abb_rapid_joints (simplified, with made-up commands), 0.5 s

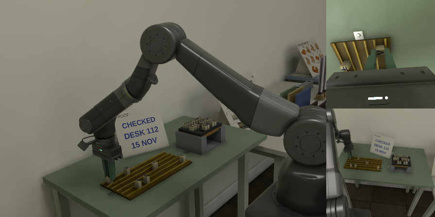R joints -20 65 60 0 55 -70, 683 154 40, 0 0 -100, 100 -1 0, 19. Torso joints 504. Base. Camera -202 784 609, 66 -69 -30, -73 -68 -6
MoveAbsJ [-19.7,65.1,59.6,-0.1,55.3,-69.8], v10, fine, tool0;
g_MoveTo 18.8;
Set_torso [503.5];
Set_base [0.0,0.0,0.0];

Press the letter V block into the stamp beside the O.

MoveAbsJ [-17.6,58.6,62.0,-0.2,59.4,-63.6], v150, fine, tool0;
g_MoveTo 0.0;
